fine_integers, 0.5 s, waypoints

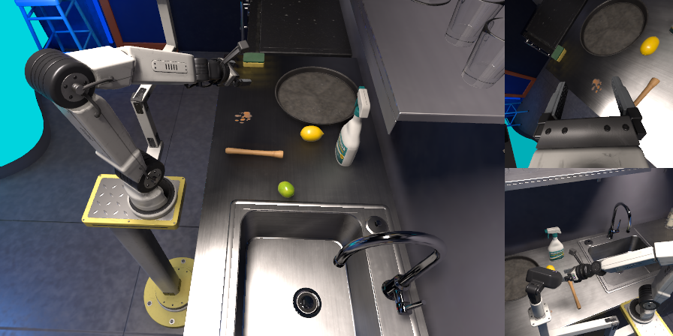R 338 336 292, 49 68 -54, 64 -71 -29, 68. Camera 400 -447 896, -1 58 -81, 100 4 1
33779,33640,29188,-22449,-6725,-10164,6800

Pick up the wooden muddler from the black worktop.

34184,28047,19062,-27232,-2222,-8842,6800
